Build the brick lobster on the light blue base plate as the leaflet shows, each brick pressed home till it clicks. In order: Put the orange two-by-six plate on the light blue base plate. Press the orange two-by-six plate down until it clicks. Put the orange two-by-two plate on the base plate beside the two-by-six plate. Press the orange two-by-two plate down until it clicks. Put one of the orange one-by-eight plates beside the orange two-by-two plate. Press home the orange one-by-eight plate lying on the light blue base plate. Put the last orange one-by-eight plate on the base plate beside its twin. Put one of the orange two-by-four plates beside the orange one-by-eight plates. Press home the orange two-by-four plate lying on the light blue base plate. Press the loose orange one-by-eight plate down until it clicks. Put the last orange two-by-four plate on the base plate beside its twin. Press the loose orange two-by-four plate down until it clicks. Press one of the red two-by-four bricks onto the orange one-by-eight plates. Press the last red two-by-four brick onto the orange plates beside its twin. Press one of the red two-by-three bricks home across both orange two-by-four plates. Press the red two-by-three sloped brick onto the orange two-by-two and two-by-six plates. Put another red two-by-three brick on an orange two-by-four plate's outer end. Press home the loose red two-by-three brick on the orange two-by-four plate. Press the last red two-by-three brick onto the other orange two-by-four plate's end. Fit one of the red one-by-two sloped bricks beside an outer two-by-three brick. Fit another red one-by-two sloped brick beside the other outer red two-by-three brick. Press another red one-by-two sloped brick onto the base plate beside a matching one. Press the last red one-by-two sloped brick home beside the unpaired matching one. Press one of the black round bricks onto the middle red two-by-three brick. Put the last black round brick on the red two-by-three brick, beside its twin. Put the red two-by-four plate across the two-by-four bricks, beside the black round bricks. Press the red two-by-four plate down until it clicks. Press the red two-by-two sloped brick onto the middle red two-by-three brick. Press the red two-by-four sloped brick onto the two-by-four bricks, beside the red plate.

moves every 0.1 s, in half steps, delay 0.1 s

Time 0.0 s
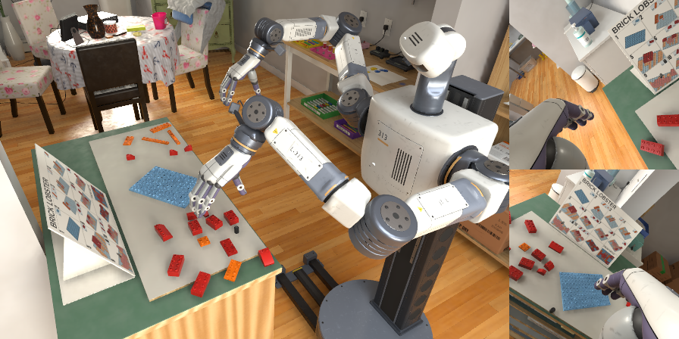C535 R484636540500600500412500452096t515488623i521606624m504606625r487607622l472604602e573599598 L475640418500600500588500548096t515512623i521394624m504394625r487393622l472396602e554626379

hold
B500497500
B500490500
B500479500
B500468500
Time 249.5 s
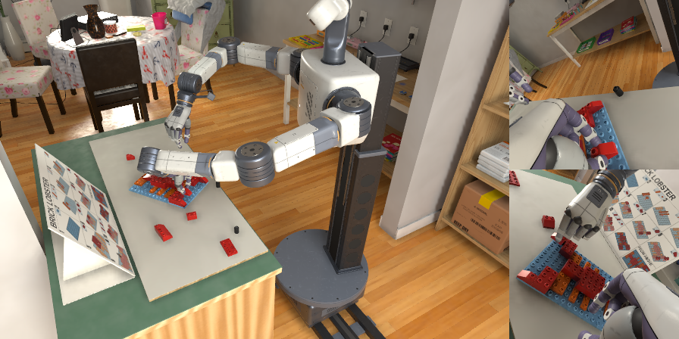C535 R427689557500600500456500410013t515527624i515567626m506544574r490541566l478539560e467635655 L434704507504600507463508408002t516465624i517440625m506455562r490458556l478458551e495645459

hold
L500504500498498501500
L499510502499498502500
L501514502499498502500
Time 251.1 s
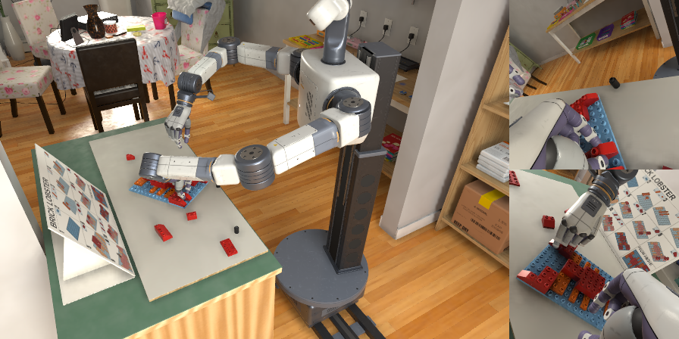C535 R427689557500600500456500410013t515527624i515567626m506544574r490541566l478539560e467635655 L433710507503600506464507407002t516465624i517440625m506455562r490457556l478458551e495648460

hold
L500498500
L500496500
L500496500500502500500
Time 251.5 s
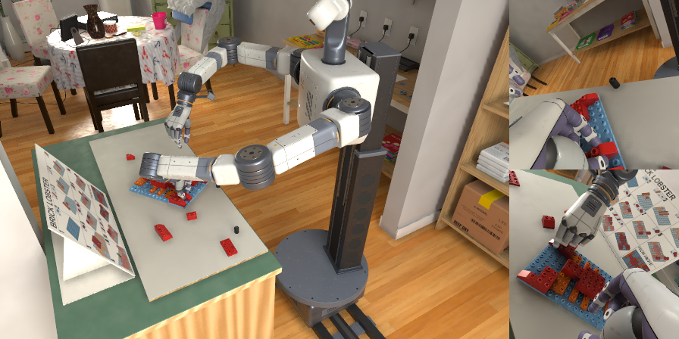C535 R427689557500600500456500410013t515527624i515567626m506544574r490541566l478539560e467635655 L433709507503600506464507407002t516465624i517440625m506455562r490457556l478458551e495648460

L500498500500504500500t504482493
L501502502
L501504502
L500504500
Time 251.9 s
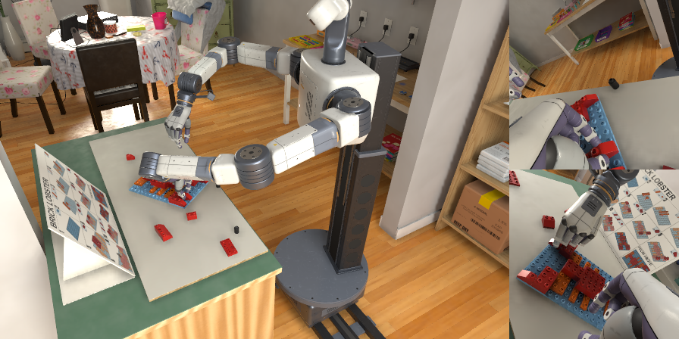C535 R427689557500600500456500410013t515527624i515567626m506544574r490541566l478539560e467635655 L434709508503600506462507408002t517465624i517440625m506455562r490457556l478458551e494648460

hold
hold
hold
L500498500t501482494
L498496501
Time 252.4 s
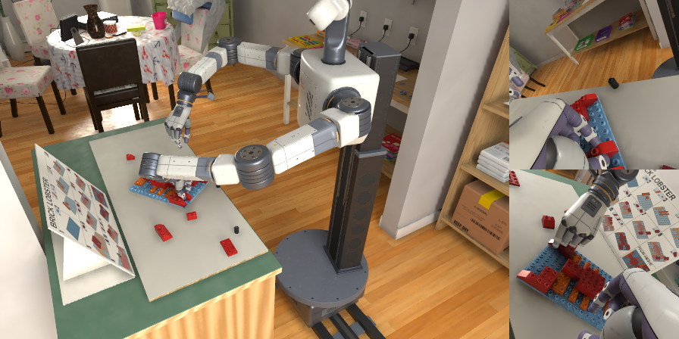C535 R427689557500600500456500410013t515527624i515567626m506544574r490541566l478539560e467635655 L433710507503600506462507408002t518465624i517440625m506455562r490457556l478458551e494648460

L498496501500508500500
L499498502500514500500
L499502502500510500500
L498504501
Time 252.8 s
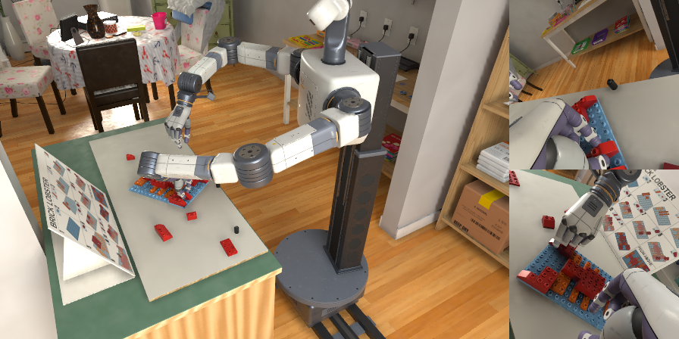C535 R427689557500600500456500410013t515527624i515567626m506544574r490541566l478539560e467635655 L433709508503600506457507410002t517465624i517440625m506455562r490457556l478458551e493648462

L499504498
hold
hold
hold
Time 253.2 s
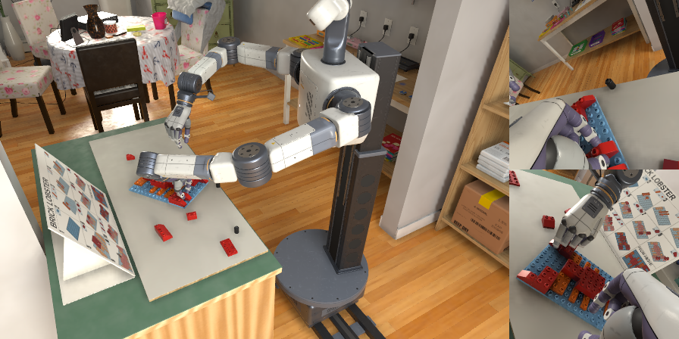C535 R427689557500600500456500410013t515527624i515567626m506544574r490541566l478539560e467635655 L433710508503600506456507410002t517465624i517440625m506455562r490457556l478458551e493648463

L500506500
L500512500
L501516502
L501520502
